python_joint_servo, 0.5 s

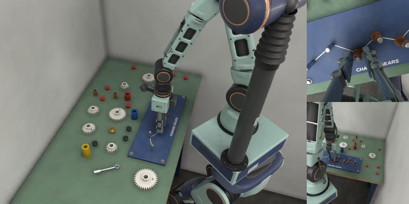R joints -19 14 22 144 -13 24 15, 248 182 41, 0 0 -100, 61 -79 0, 25. Torso joints 363. Camera -399 715 992, 57 -43 -70, -59 -81 2
arm.servo_j([-0.338, 0.251, 0.377, 2.507, -0.225, 0.414, 0.255])
arm.gripper.move(0.025)
torso.move(0.363)

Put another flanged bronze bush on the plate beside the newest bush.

arm.servo_j([-0.245, 0.177, 0.412, 2.377, -0.121, 0.611, 0.094])
arm.gripper.move(0.032)
